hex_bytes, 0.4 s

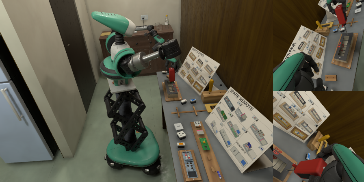R 202 731 1309, 0 97 -24, 100 0 -1, 36, tips 18 18 124, 22 69 125, 6 69 125, -10 43 55, -22 42 51. L 144 704 1669, -1 100 0, -77 -1 64, 7, tips 17 -31 106, 18 -63 108, 7 -43 74, -10 -40 66, -21 -39 60. Base. Camera 993, -6 56 83, 99 10 0

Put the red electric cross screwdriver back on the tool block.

7F4806804800800800CA38008008008008008008067F77EE800800800800800800800800800800800800ECD800800800800800800800800800800800800800800800800800800
